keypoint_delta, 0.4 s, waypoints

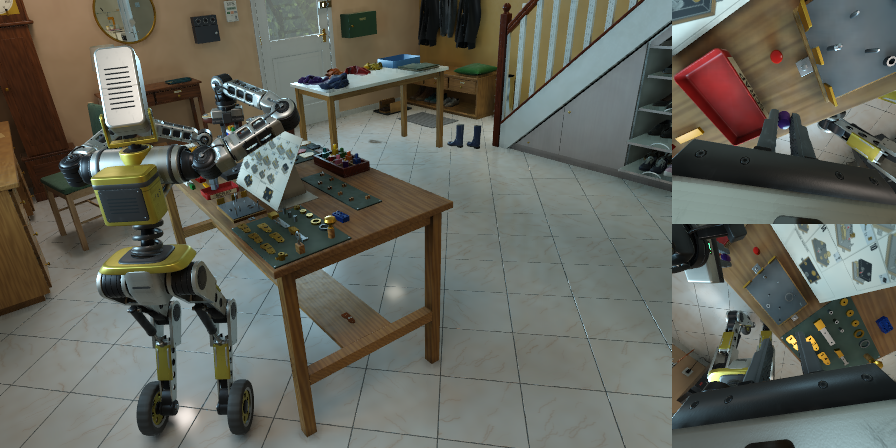R -428 510 1759, 0 100 0, 99 1 14, 33. L -569 736 1899, 0 100 1, -12 1 -99, 17. Base. Camera 1609, -4 45 89, 100 8 0

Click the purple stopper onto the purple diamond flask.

R463629585501500500501500500 L343455498501499516497499483 B500500500
